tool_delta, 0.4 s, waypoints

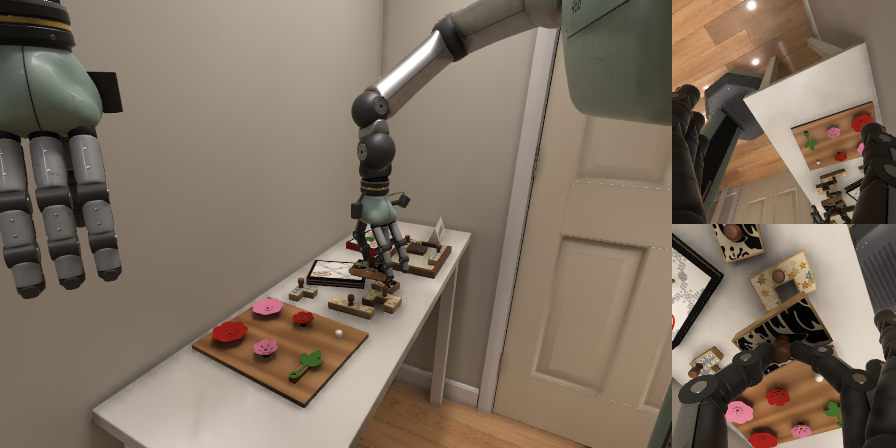R 81 329 745, 0 100 1, 60 1 -80, 10, tips 0 -16 144, 23 78 145, 0 12 146, -23 79 144. L -225 111 297, 1 100 1, -52 0 85, 126, tips 0 76 145, 23 -74 147, 0 -74 147, -23 -74 147. Base. Camera 462, 0 32 95, 100 0 0

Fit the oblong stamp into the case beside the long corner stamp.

R634430502501500504490t500510496i500501500m500486493r500500500 L499500500 B500500500
